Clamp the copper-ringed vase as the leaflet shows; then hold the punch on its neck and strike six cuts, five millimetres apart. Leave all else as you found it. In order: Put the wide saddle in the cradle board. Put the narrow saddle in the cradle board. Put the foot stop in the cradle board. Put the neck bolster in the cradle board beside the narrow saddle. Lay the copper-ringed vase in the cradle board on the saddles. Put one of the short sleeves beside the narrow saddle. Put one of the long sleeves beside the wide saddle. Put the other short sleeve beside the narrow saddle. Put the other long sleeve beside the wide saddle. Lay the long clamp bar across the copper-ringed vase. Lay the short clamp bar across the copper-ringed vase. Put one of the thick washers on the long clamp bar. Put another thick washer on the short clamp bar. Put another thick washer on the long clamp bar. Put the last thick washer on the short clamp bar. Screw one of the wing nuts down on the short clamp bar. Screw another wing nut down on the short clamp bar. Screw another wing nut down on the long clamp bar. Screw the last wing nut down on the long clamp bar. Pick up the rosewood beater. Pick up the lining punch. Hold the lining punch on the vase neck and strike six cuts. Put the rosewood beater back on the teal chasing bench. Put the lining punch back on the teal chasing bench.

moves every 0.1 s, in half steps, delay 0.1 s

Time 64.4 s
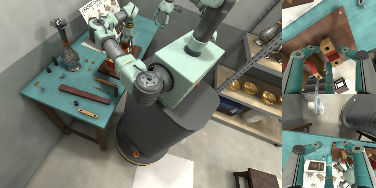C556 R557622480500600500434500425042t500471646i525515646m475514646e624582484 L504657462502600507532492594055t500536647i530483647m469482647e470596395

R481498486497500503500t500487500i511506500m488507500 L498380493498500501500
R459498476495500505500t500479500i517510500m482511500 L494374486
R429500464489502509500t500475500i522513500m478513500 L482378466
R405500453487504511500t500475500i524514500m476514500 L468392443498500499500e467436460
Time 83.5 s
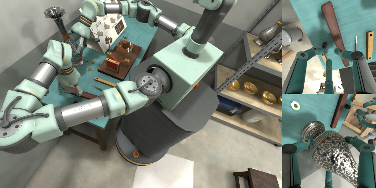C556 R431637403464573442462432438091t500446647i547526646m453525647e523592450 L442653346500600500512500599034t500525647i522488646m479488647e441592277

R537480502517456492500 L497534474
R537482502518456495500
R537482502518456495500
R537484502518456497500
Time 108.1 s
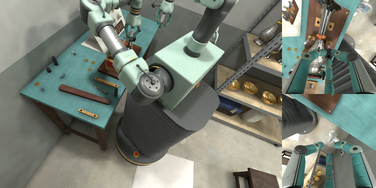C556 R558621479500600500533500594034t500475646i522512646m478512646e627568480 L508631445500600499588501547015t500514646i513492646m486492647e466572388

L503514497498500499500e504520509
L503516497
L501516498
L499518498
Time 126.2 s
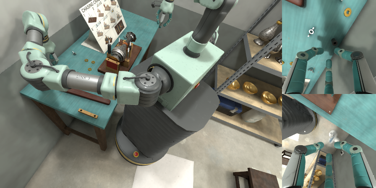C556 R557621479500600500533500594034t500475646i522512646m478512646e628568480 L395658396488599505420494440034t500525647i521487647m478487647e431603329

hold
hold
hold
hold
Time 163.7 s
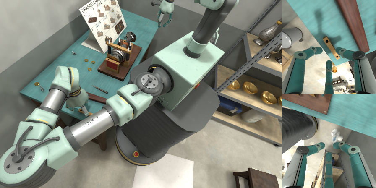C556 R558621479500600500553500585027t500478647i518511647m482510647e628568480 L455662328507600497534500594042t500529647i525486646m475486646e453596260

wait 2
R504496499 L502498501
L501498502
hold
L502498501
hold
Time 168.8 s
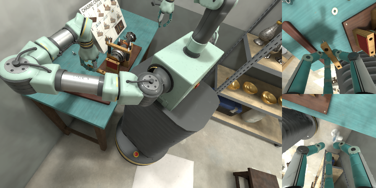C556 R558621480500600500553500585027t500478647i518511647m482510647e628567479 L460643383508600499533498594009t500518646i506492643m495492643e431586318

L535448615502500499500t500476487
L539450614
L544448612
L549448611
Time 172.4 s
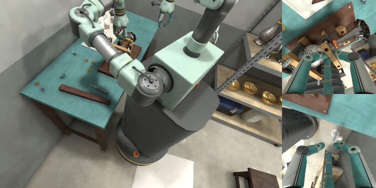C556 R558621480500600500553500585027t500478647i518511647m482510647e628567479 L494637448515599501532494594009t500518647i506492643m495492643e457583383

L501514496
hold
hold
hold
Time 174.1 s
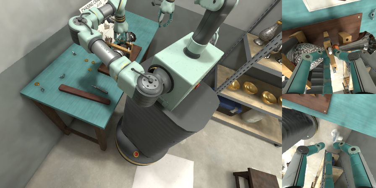C556 R558621479500600500553500585027t500478647i518511647m482510647e628568479 L495645448515599506502494600010t500518647i508493643m498491642e454591381

Lm514516487
hold
L497510495
L496508493
L493508494
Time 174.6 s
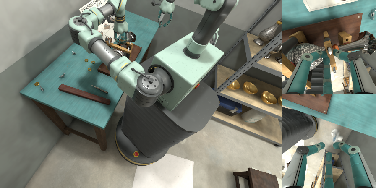C556 R558621480500600500553500585027t500478647i518511647m482510647e628568479 L495645448515599506502494600010t500518647i508493643m498491641e455591381

hold
L493508496
L494508498
L494508500
L495508503
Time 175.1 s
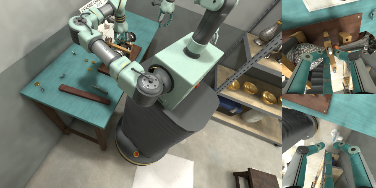C556 R558621480500600500553500585027t500478647i518511647m482510647e628568479 L495645448515599506502494600010t500518647i508493643m498491642e454591381

L498508501
L498508499
hold
L495508496
hold
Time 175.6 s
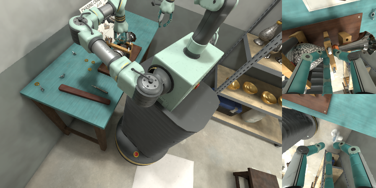C556 R558621479500600500553500585027t500478647i518511647m482510647e628568479 L495645448515599505502494600010t500518647i508493643m498491642e455591382

hold
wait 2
L494508500
L493508502
L498508501
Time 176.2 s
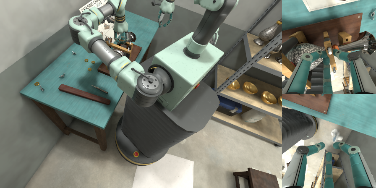C556 R558621480500600500553500585027t500478647i518511647m482510647e628568479 L495645448515599505502494600010t500518647i508493643m498491642e455591382

L500508500
L499508498i480514485
L499508496
L498508493
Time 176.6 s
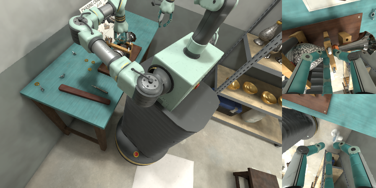C556 R558621480500600500553500585027t500478647i518511647m482510647e628568479 L495645448515599505502494600010t500518647i508493643m499490642e455590382

L496508491
L494508492
L491508494
L493508496
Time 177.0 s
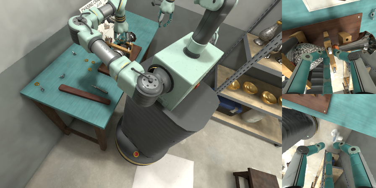C556 R558621480500600500553500585027t500478647i518511647m482510647e628568479 L495645448515599506502494600010t500518647i508493643m499491642e454591381

L495508496
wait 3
L495508496
hold
hold
L494508500
L493508502
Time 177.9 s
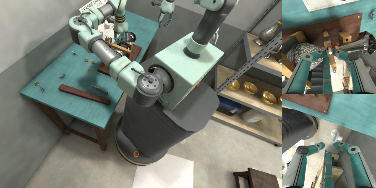C556 R558621480500600500553500585027t500478647i518511647m482510647e628568479 L495645448515599506502494600010t500518647i508493643m499491642e454591381

L498508501
L500508500
L501508498
L500508494i480514486m513516488
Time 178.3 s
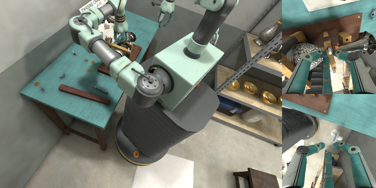C556 R558621479500600500553500585027t500478647i518511647m482510647e628568479 L495645448515599505502494600010t500518647i508493643m499490642e455590382

L498508491
L497508489
L492508492
L489508493t500477487
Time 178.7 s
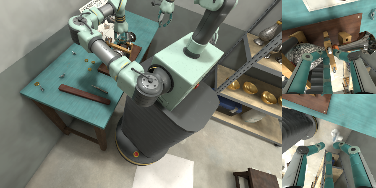C556 R558621480500600500553500585027t500478647i518511647m482510647e628568479 L495645448515599506502494600010t500518647i509494643m499491641e454590381

L491508495
L495508496t500477488i481512486
hold
Lm512515488
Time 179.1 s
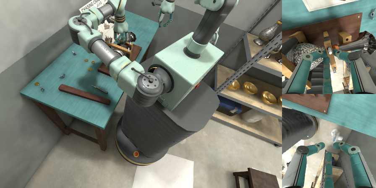C556 R558621480500600500553500585027t500478647i518511647m482510647e628568479 L495645448515599506502494600009t500518647i508494643m499491641e454591381

hold
L495508496
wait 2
L497504497t500480490i485510490m509513492
L499502498t500483492i488508492m506512494
L499500496t500485493i490507494m504511496
L501500496t500486494i491507495m502510497
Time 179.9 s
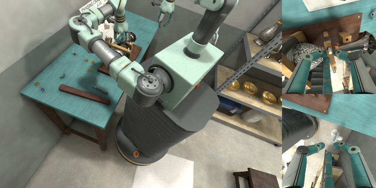C556 R558621480500600500553500585027t500478647i518511647m482510647e628568479 L495645448515599506502494600010t500518647i509494644m499491642e454590381

L501502496t500487494i492506495m501509497
L501506496i492506496m501509498
L501508496t500488495i493505496m500508498
L501510496
Li494505496
L499510496m499508499
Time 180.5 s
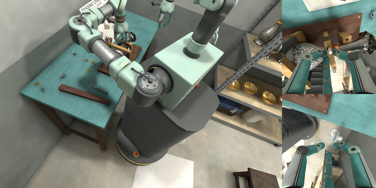C556 R558621480500600500553500585027t500478647i518511647m482510647e628568479 L495645448515599506501494600011t500518647i509493644m498491642e455590382

hold
Lt500489495i494505497
Li494504497
L501508496500502500500
L501504496500512500500
L501500496498522499500
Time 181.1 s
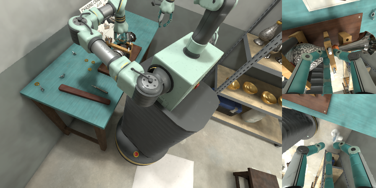C556 R558621480500600500553500585027t500478647i518511647m482510647e628568479 L495645448515599506502494600011t500519647i509493644m498490642e454591381

L501498496498534499500
L501498496498538499500
L504498495500538500500
L501498496500534500500i496505498m502507498
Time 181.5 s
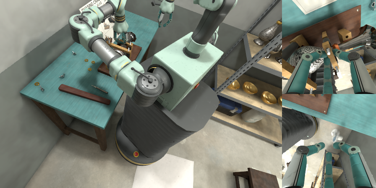C556 R558621480500600500553500585027t500478647i518511647m482510647e628568479 L495645448516599502520495598011t500519647i508492644m496491643e455589382

L501498496500524500500
L501500496500516500500i498506498m504506497
L504504495
L504506495
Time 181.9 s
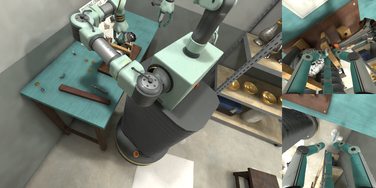C556 R558621480500600500553500585027t500478647i518511647m482510647e628568479 L495645448516599500533495594011t500519647i508492644m495491643e456588383

Li498507497m505505496
Li495506497m501507498
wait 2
Lt500494498i498503498m501503499
Lt500499500i501500500m501500500
Lt500501500i502499500m499499500
Lt500503500i503499500m498499500
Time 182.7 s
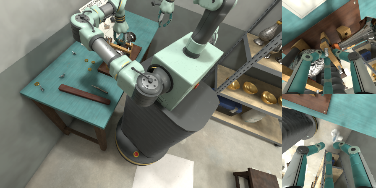C556 R558621480500600500553500585027t500478647i518511647m482510647e628568479 L495646447516599500534494594012t500519647i509491644m495491643e456589383

Lt500504499i503498500m496498500
L499498498t500507499i509496501m489496501
Lt500505499i510497501m487496502
Lt500502500i509498502m488498503
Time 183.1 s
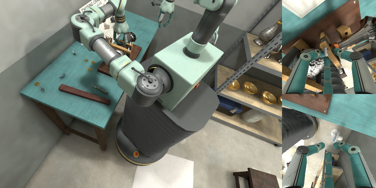C556 R558621480500600500553500585027t500478647i518511647m482510647e628568479 L495646447516599500534495594021t500524647i513489645m491489643e456589383

Lm490499503
Li503499501m491499503
Lm493498502
hold
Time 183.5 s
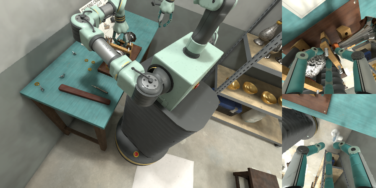C556 R558621480500600500553500585027t500478647i518511647m482510647e628568479 L495646447516599500534495594035t500526647i521487647m478488646e456589383

Li501500500m499500500
Lm502500499
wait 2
L501480496
L501460496m501501500
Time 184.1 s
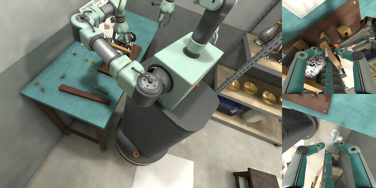C556 R558621480500600500553500585027t500478647i518511647m482510647e628568479 L495646447516599500534495594038t500526647i523487647m477486646e456589383

L501434498
L501422496
L501424496
L501438496
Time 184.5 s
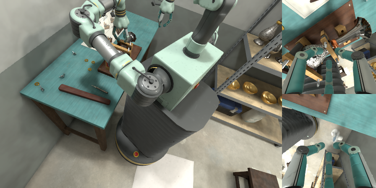C556 R558621480500600500553500585027t500478647i518511647m482510647e628568479 L495636447515599500534494594037t500526647i523487647m477487646e457583383

L501462498
L499480498
hold
hold
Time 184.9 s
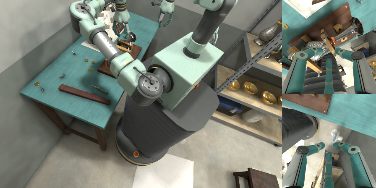C556 R558621480500600500553500585027t500478647i518511647m482510647e628568479 L495630448516599500534495594037t500526647i523487647m477487646e458578383

hold
Lm499500500
Lt500508503i507496503m493496503
Lt500523505i522487505m477487505
Lt500542503i535480503m463479503
Lt500544498i538479498m463478498
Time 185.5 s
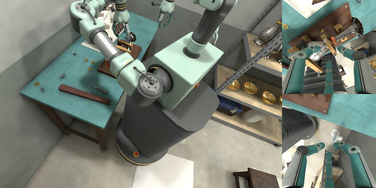C556 R558621480500600500553500585027t500478647i518511647m482510647e628568479 L495630447516599500534495594067t500542651i536479651m464479651e458578383

Li529484495m472483495
Lt500517495
Lt500508497
hold
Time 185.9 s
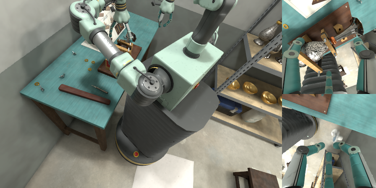C556 R558621480500600500553500585027t500478647i518511647m482510647e628568479 L495630447516599500534495594142t500581647i570460647m430460647e458578383

hold
L488496491t500493500i497501499m503502499
L474496482499498502500t500486501i490505500m510506500
L461494477499496502500t500487500i490505500
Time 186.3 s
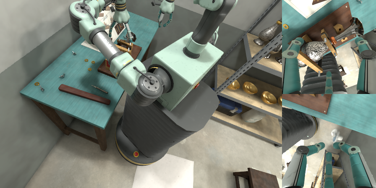C556 R558621480500600500553500585027t500478647i518511647m482510647e628568479 L494630447515599500534495594142t500579647i568461647m432460647e458578382

L457494474501496502500t500490500i491505500m509506500e475504477
L457494476501496502500t500494499i491505499m509505499
L459494476501496502500t500495500i491505500m509505500
L459496476499496502500t500496500i491506500m510506500
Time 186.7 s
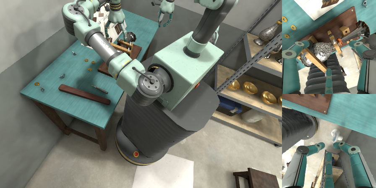C556 R558621480500600500553500585027t500478647i518511647m482510647e628567479 L487629443514599501532495595113t500566647i555468647m445468647e454577378

L459494476499496502500t500494500i490506500m510506500
L457494476499496502500t500492500i490506500m510506500
L457494476499496504500t500492500i490506500m510506500
L457494476499496504500t500492500i490506496m510506496
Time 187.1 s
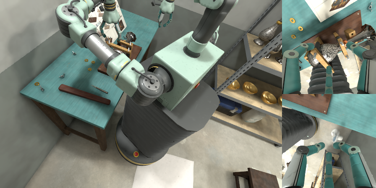C556 R558621480500600500553500585027t500478647i518511647m482510647e628567479 L480629440513599501529495595091t500558647i544475647m456475647e450577373

L459492476t500492500i490506492m510506492
L457492476499496502500t500492500i489506488m511506487
L459494474499496502500t500489497i490506490m510506490
L457494474499494502500t500488492i490506493m510506493
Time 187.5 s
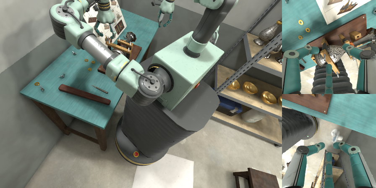C556 R558621480500600500553500585027t500478647i518511647m482510647e628567479 L472628437511599501528496596062t500548647i530483637m470483637e447576369

L459494474501496502500t500488489i497502497m503502498
L457494476501496502500t500488489i497502499m504502499
L457496476501496502500t500490493i497501500
L457498476499496504500t500492497
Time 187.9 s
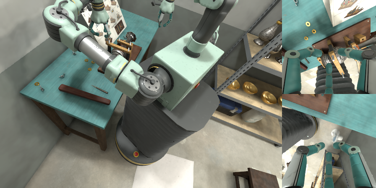C556 R558621480500600500553500585027t500478647i518511647m482510647e628567479 L465628433510599501525496597042t500531634i524486633m476487633e444575364

L459500476499496504500t500499502i498501499
L459502476499496504500t500504503i496503498m505503498
L459506476499494502500t500502499i500501500m501500500
L461514477499494502500t500495497
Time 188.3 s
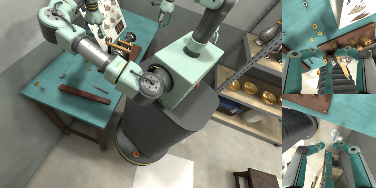C556 R558621480500600500553500585027t500478647i518511647m482510647e628567479 L458628429508600501523497597035t500530635i520488632m480488632e442574360

L464520480499494502500t500495498i502499501m498499501
L470528481499496504500
L473532484501496504500
L479538486501494504500
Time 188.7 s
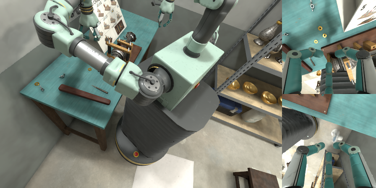C556 R558621480500600500553500585027t500478647i518511647m482510647e628567479 L452632426507600501520498598034t500525633i522488632m479488632e440576356

L483542487
L490544491499494504500
L491544494
L497544495499496504500
